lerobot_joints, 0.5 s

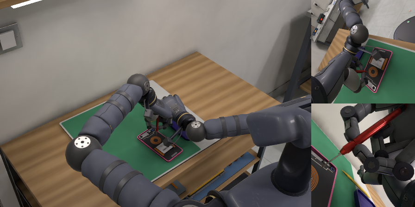R joints 68 18 -91 89 -21 -64 82, 688 14 835, 77 -5 -64, 62 31 72, 0, tips 35 65 102, 21 42 64, 5 40 64, -10 38 59, -22 38 55. L joints 91 31 -90 82 108 -71 -53, 565 87 857, 12 18 -98, 16 97 19, 0, tips 18 -36 107, 18 -57 108, 6 -45 63, -10 -43 56, -22 -42 51. Torso joints 561. Base. Camera -283 470 1796, 69 -31 -66, -39 -92 2
{"right_j1.pos": 67.7, "right_j2.pos": 18.2, "right_j3.pos": -91.2, "right_j4.pos": 88.8, "right_j5.pos": -20.7, "right_j6.pos": -63.6, "right_j7.pos": 81.9, "right_grip.pos": 0, "right_thumb_x.pos": 34.8, "right_thumb_y.pos": 65.1, "right_thumb_z.pos": 101.9, "right_index_x.pos": 20.7, "right_index_y.pos": 41.7, "right_index_z.pos": 63.9, "right_middle_x.pos": 5.4, "right_middle_y.pos": 40.0, "right_middle_z.pos": 64.2, "right_ring_x.pos": -9.9, "right_ring_y.pos": 38.0, "right_ring_z.pos": 59.0, "right_little_x.pos": -22.1, "right_little_y.pos": 37.8, "right_little_z.pos": 54.8, "left_j1.pos": 91.0, "left_j2.pos": 31.4, "left_j3.pos": -90.1, "left_j4.pos": 82.3, "left_j5.pos": 108.1, "left_j6.pos": -70.6, "left_j7.pos": -53.2, "left_grip.pos": 0, "left_thumb_x.pos": 18.4, "left_thumb_y.pos": -36.2, "left_thumb_z.pos": 106.8, "left_index_x.pos": 18.5, "left_index_y.pos": -56.7, "left_index_z.pos": 107.7, "left_middle_x.pos": 5.9, "left_middle_y.pos": -45.0, "left_middle_z.pos": 63.1, "left_ring_x.pos": -10.3, "left_ring_y.pos": -43.0, "left_ring_z.pos": 56.2, "left_little_x.pos": -21.9, "left_little_y.pos": -41.7, "left_little_z.pos": 51.3, "t1.pos": 560.8, "forward.pos": 0.0, "left.pos": 0.0, "turn_left.pos": 0.0}

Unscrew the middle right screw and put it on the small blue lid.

{"right_j1.pos": 67.9, "right_j2.pos": 18.3, "right_j3.pos": -91.1, "right_j4.pos": 89.0, "right_j5.pos": -20.5, "right_j6.pos": -63.7, "right_j7.pos": 81.7, "right_grip.pos": 0, "right_thumb_x.pos": 34.3, "right_thumb_y.pos": 65.5, "right_thumb_z.pos": 101.7, "right_index_x.pos": 20.6, "right_index_y.pos": 41.7, "right_index_z.pos": 64.5, "right_middle_x.pos": 5.4, "right_middle_y.pos": 39.7, "right_middle_z.pos": 64.3, "right_ring_x.pos": -9.9, "right_ring_y.pos": 38.0, "right_ring_z.pos": 58.9, "right_little_x.pos": -21.8, "right_little_y.pos": 37.4, "right_little_z.pos": 55.0, "left_j1.pos": 94.5, "left_j2.pos": 35.6, "left_j3.pos": -95.2, "left_j4.pos": 90.4, "left_j5.pos": 94.9, "left_j6.pos": -59.0, "left_j7.pos": -35.1, "left_grip.pos": 0, "left_thumb_x.pos": 18.4, "left_thumb_y.pos": -44.1, "left_thumb_z.pos": 102.7, "left_index_x.pos": 19.4, "left_index_y.pos": -51.6, "left_index_z.pos": 105.4, "left_middle_x.pos": 6.0, "left_middle_y.pos": -44.7, "left_middle_z.pos": 63.5, "left_ring_x.pos": -10.7, "left_ring_y.pos": -42.4, "left_ring_z.pos": 55.5, "left_little_x.pos": -21.5, "left_little_y.pos": -41.4, "left_little_z.pos": 51.8, "t1.pos": 559.2, "forward.pos": 0.0, "left.pos": 0.0, "turn_left.pos": 0.0}
